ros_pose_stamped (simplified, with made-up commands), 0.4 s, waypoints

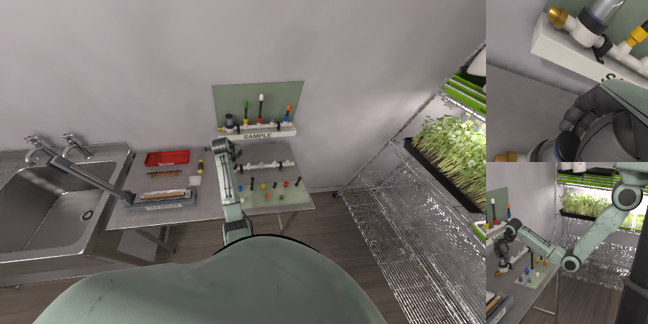R 608 337 107, 0 -1 -100, 100 8 0, 51, tips 20 21 149, 30 92 150, 8 91 150, -14 48 79. Base. Head 25 51. Camera 99 32 818, 57 27 -78, 42 -91 0
pose: {position: {x: 0.6080, y: 0.3366, z: 0.1072}, orientation: {x: 0.679, y: 0.735, z: -0.005, w: 0.002}}
gripper: {position: 0.0512}
thumb: {thumb_x: 0.0197, thumb_y: 0.0212, thumb_z: 0.1487}
index: {index_x: 0.0305, index_y: 0.0917, index_z: 0.1501}
middle: {middle_x: 0.0081, middle_y: 0.0913, middle_z: 0.1496}
ring: {ring_x: -0.0136, ring_y: 0.0484, ring_z: 0.0790}
base: {forward: 0.0000, left: 0.0000, turn_left: 0.000}
head: {pan: 0.435, tilt: 0.890}

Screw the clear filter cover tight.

pose: {position: {x: 0.6086, y: 0.3360, z: 0.1077}, orientation: {x: 0.432, y: 0.902, z: 0.000, w: -0.001}}
gripper: {position: 0.0514}
thumb: {thumb_x: 0.0201, thumb_y: 0.0211, thumb_z: 0.1488}
index: {index_x: 0.0308, index_y: 0.0920, index_z: 0.1504}
middle: {middle_x: 0.0081, middle_y: 0.0917, middle_z: 0.1496}
ring: {ring_x: -0.0136, ring_y: 0.0483, ring_z: 0.0798}
base: {forward: -0.0001, left: 0.0000, turn_left: 0.000}
head: {pan: 0.433, tilt: 0.890}
